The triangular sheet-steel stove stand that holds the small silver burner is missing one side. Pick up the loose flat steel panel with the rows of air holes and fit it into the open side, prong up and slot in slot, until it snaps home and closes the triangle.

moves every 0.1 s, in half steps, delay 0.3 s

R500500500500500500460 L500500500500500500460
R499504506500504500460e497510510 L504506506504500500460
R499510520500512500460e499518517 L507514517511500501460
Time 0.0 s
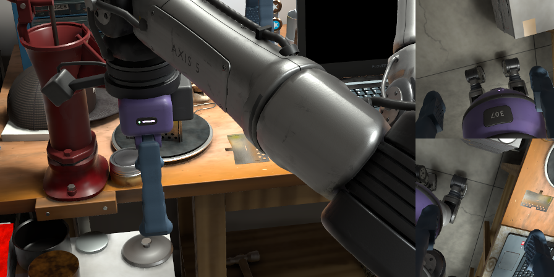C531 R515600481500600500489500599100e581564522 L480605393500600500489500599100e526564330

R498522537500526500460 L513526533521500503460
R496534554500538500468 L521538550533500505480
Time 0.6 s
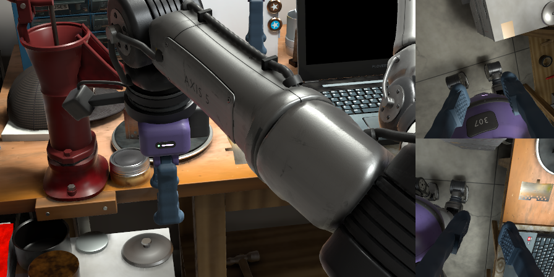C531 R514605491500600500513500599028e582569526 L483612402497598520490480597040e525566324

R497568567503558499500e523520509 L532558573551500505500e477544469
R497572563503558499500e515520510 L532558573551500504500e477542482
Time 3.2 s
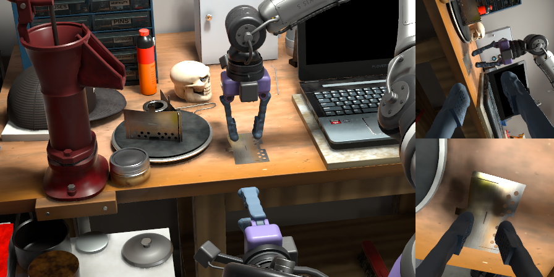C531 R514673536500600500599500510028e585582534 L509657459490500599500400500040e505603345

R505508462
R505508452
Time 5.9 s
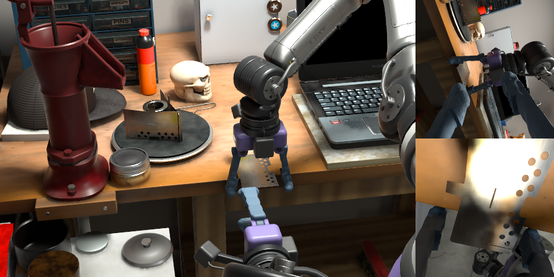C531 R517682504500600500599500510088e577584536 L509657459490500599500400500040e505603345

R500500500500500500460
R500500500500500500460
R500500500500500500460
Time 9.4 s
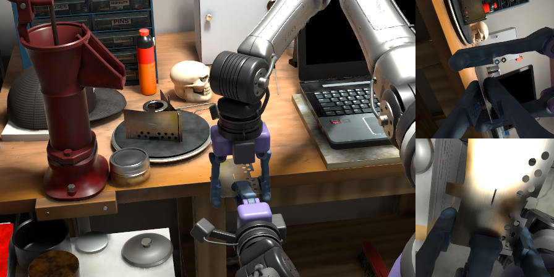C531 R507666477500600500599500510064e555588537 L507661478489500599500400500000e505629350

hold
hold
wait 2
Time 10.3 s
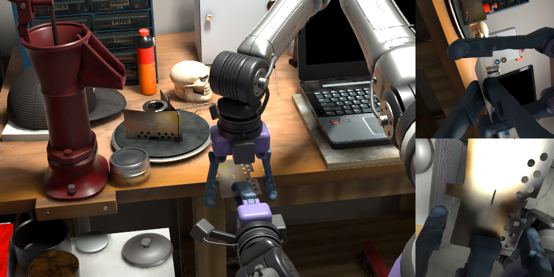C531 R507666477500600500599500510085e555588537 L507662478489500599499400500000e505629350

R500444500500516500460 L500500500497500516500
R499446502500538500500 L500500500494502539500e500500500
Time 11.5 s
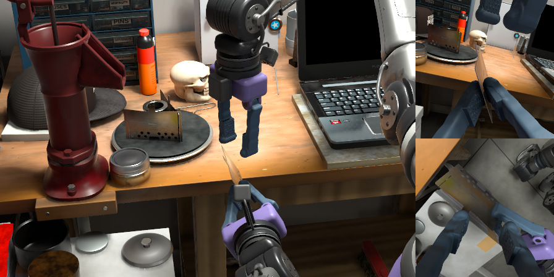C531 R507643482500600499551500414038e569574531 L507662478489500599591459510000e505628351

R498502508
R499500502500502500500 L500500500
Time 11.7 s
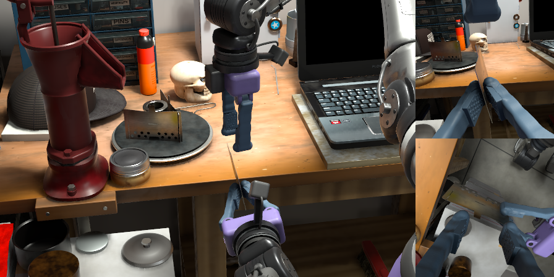C531 R506643486500600500523500403038e572570528 L507661478489500599599488511000e505628351

hold
R501502498500498500484
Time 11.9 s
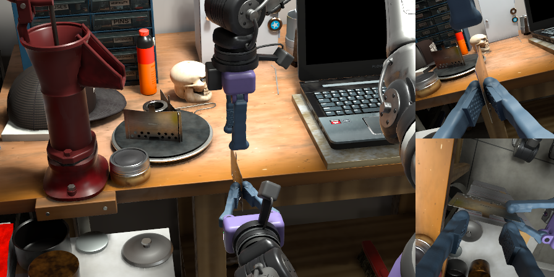C531 R506643487500600500511500401038e573568526 L507661478489500599599500511000e505627351

R501510498
R501520498
R499530497
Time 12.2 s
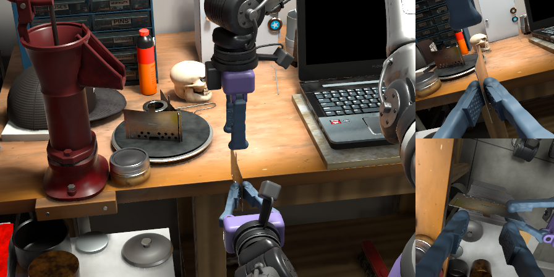C531 R506643487500600500510500401038e573568527 L507661478489500599599500511000e505627351

R499534497500498500500
R500528500
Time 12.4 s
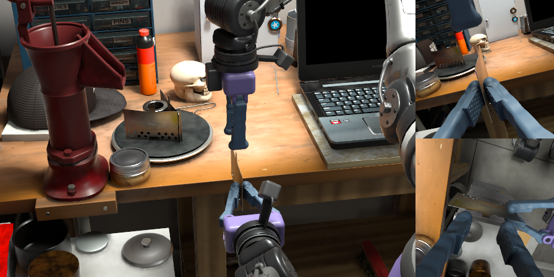C531 R506644487500600500511500401022e573569527 L507661478489500599599500511000e505627351

R500520500500500500478
R500510500
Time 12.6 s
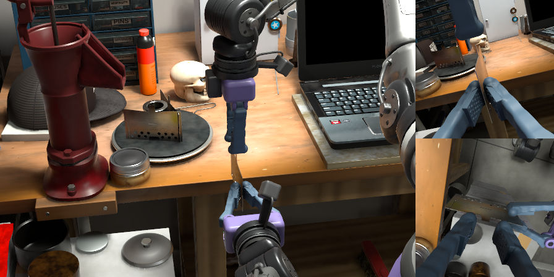C531 R506647487500600500511500401022e572569527 L507661478489500599599500511000e505627351

hold
R500500500
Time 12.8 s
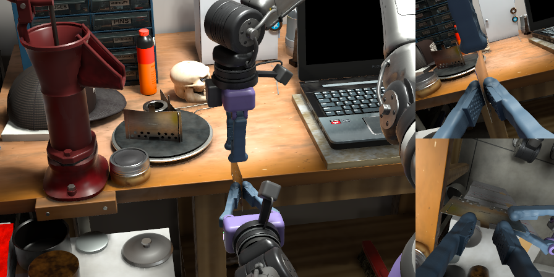C531 R506651487500600500512500401022e570570528 L507661478489500599599500511000e505627351

hold
hold
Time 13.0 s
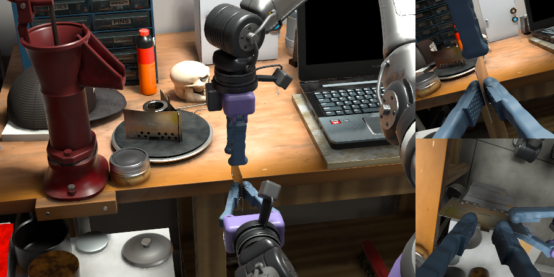C531 R506652487500600500512500401012e569570528 L507661478489500599599500511000e505627351

hold
hold
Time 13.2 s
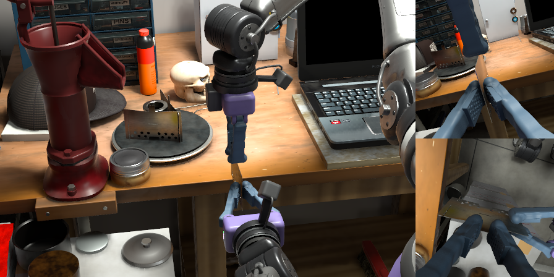C531 R506652487500600500512500401008e569570528 L507661478489500599599500511000e505627351

hold
hold
L500500500500500500529
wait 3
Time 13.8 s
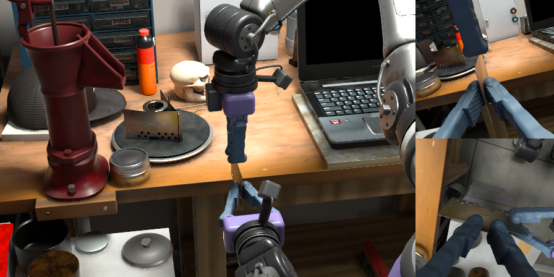C531 R506652487500600500512500401008e569570528 L507661478489500599599500511000e505627351

hold
hold
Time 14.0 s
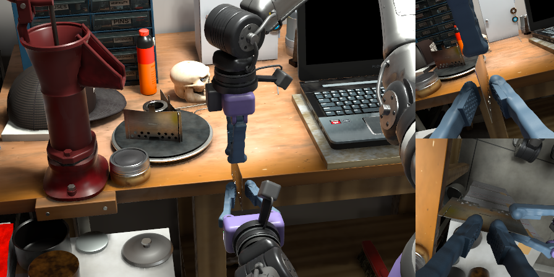C531 R506652487500600500512500401008e569570528 L507661478489500599599500511026e505627351

L501500498
R500496500 L502500492
R500488500 L502500481
R497470505 L504500464
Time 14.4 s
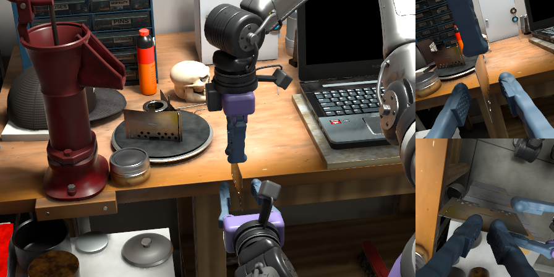C531 R506652487500600500512500401008e569570528 L507661478489500599599500511035e505627351

R492454512500496500500 L505500453
R482446524500482500500 L504500460
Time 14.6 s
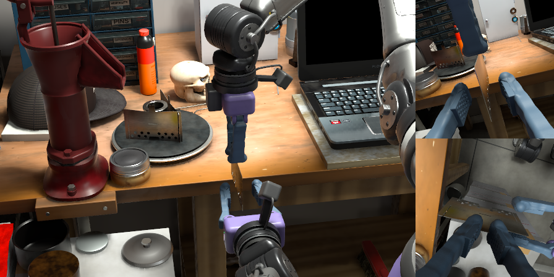C531 R506652487500600500512500401008e570570528 L508661477489500599599500511035e504626349

R472448540500464500500 L504500473
R465458550501448498500 L502500486
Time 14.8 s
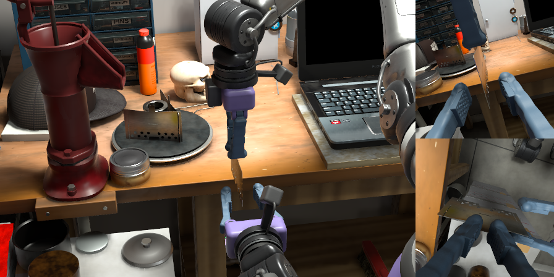C531 R506647488500600500512500401008e572570528 L508661472489500599599500511035e503625345

R460468556501436498500
R458476560501430498500
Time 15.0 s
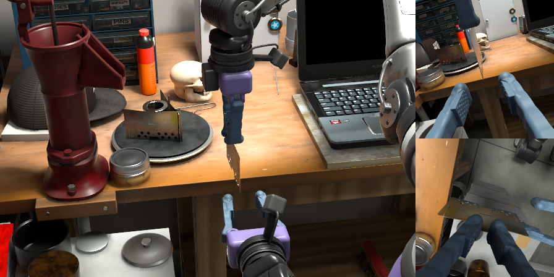C531 R504643490500600500518500402008e573570528 L508661469489500599599500511035e503625343

R457482562500430500500
R457488562500430500500
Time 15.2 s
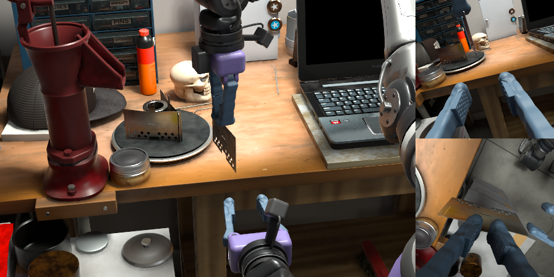C531 R500638495500600500537500407008e572574531 L509661467489500599599500511035e503625341

R457492562501430498500
R455494561501430498500
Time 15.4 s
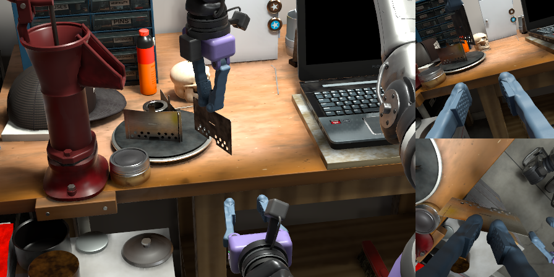C531 R494634504501600500565499424008e567580535 L509661467489500599599500511035e503625341

R455496561502430501500
R456498563502430501500
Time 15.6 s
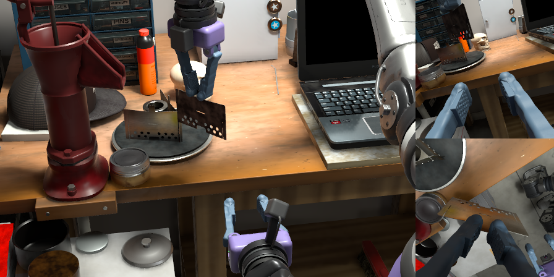C531 R491633509501600499579499439008e566582536 L509661467489500599599500511035e503625341

R456500563500430500500
R455502562500430500500
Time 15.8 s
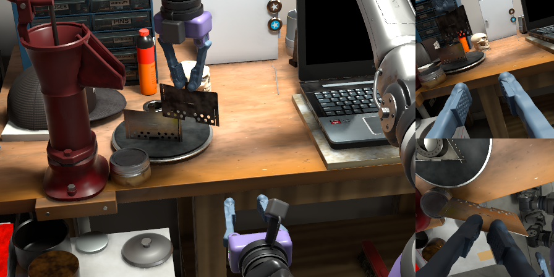C531 R485632518502600500595498469008e560585537 L509661467489500599599500511035e503625341

R455504561500428500500
R457504562500428500500
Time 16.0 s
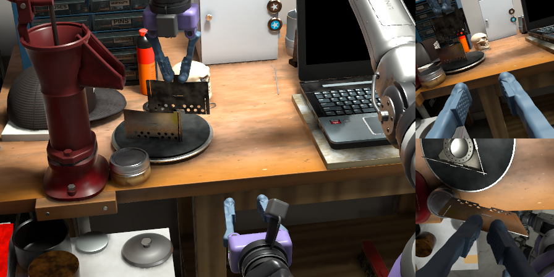C531 R481632523502600501599498488008e558586537 L509661467489500599599500511035e503625341

R456506563502432501500
R455506562502444501500
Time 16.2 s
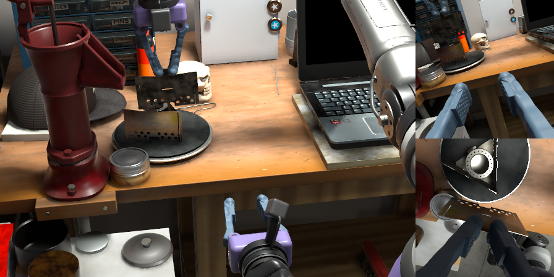C531 R476633530503600500599497515008e554586536 L509661467489500599599500511035e503625341

R457506557502458501500
R473504534501476503500
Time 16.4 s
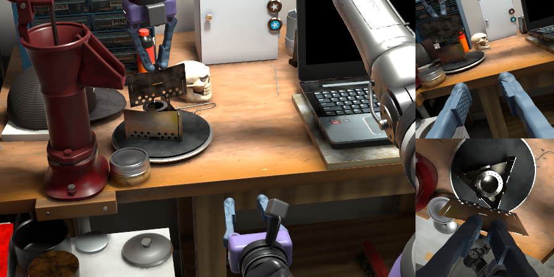C531 R471633537503600501591497541008e549586535 L509661467489500599599500511035e503625341

hold
hold
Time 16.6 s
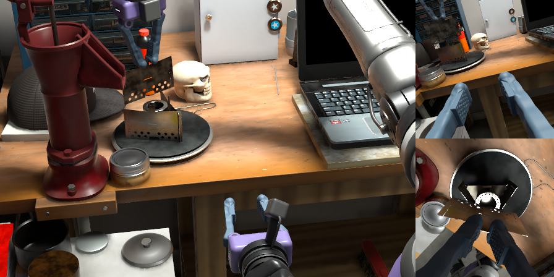C531 R466634544503600501580497560008e544586533 L509661467489500599599500511035e503625341

hold
R500508500
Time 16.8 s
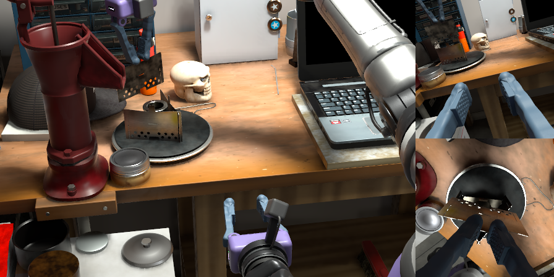C531 R463635549502600502573497568008e540586531 L509661467489500599599500511035e503625341

R501518498
R501526498
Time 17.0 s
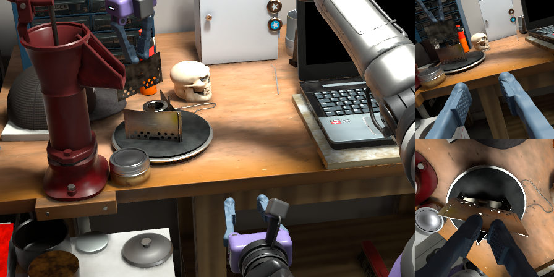C531 R463634549502600502573497568008e540586531 L509661467489500599599500511035e503625341

R500532500
R500536500
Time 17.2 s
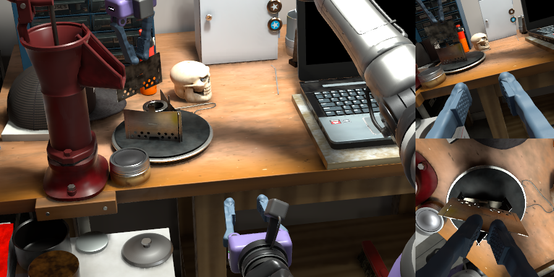C531 R463635549502600502573497568008e540587531 L509661467489500599599500511035e503625341

R500534500
R501522498
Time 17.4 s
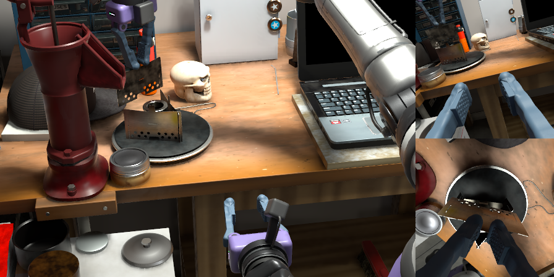C531 R463639548502600502573497568008e541588532 L509661467489500599599500511035e503625341

hold
hold
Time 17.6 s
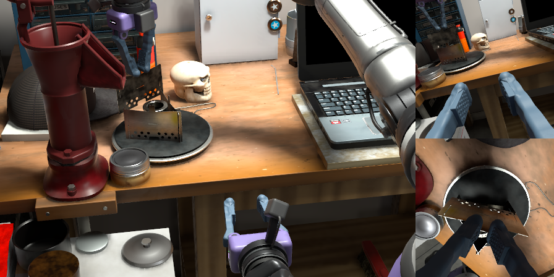C531 R463642549502600502573497568008e541589533 L509661467489500599599500511035e503625341

hold
R499502502
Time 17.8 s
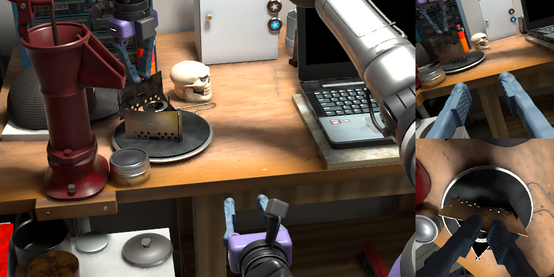C531 R463645548502600502573497568008e541590533 L509661467489500599599500511035e503625341

R499508502
R500516500
